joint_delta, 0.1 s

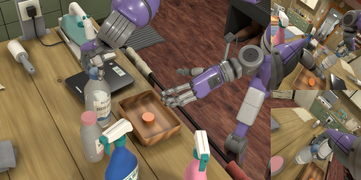R joints 126 32 -122 48 82 -99 113, 595 -414 231, -1 0 -100, -23 -97 0, 32, tips 14 24 124, 25 68 125, 7 73 125, -10 44 55. L joints 89 15 -86 106 8 -54 143, 498 -208 221, 15 -90 -42, -99 -16 -1, 96, tips 15 12 123, 21 -103 125, 4 -106 126, -13 -106 122. Torso joints 478. Camera 1203 179 917, -60 -44 -67, -58 81 -2

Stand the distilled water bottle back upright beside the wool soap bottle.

R476502503502492521516485t504539484i497481493m499478490r500500500 L502508501508504501498499t500499500i500497499m500500500r500500500
